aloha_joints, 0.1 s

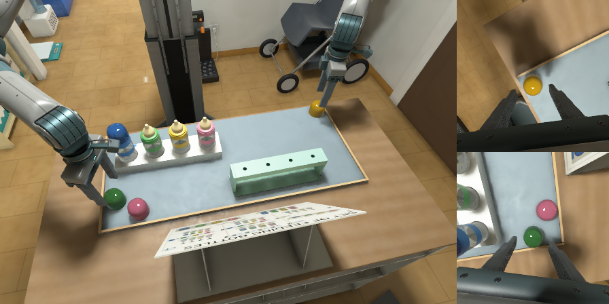R joints 65 28 -82 77 70 -82 -28, 673 -179 93, 0 0 -100, 97 -23 0, 76. L joints 86 87 -123 113 73 -56 -72, 370 555 95, 0 0 -100, 97 -22 0, 76. Torso joints 879. Base. Camera 1077 115 764, -59 8 -80, 12 99 1
[1.492, 1.524, -2.152, 1.968, 1.272, -0.970, -1.257, 0.59, 1.142, 0.486, -1.431, 1.347, 1.214, -1.424, -0.481, 0.59, 0.879, 0.000, 0.000, 0.000]

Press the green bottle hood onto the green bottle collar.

[1.492, 1.523, -2.152, 1.968, 1.272, -0.970, -1.257, 0.59, 1.105, 0.462, -1.439, 1.286, 1.190, -1.378, -0.507, 0.59, 0.879, 0.000, 0.000, 0.000]
